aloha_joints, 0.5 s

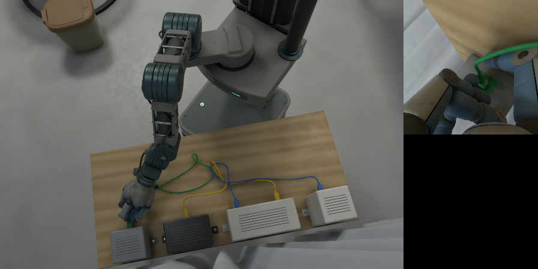R joints 45 -73 56 102 27 -30 -61, 745 35 49, 85 2 -52, -2 100 0, 0, tips 0 22 127, 39 0 157, 0 -18 95, 2 0 146. Torso joints 562. Base. Camera 632 345 1211, -23 -23 -95, -59 81 -5
[0.780, -1.276, 0.975, 1.786, 0.471, -0.531, -1.057, 0.00, 0.000, 0.022, 0.127, 0.039, 0.000, 0.157, 0.000, -0.018, 0.095, 0.002, 0.000, 0.146, 0.562, 0.000, 0.000, 0.000]

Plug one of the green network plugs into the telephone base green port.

[0.783, -1.384, 0.879, 1.888, 0.573, -0.455, -0.726, 0.00, 0.000, 0.029, 0.120, 0.038, 0.000, 0.157, 0.000, -0.023, 0.095, 0.008, 0.000, 0.146, 0.562, 0.000, 0.000, 0.000]
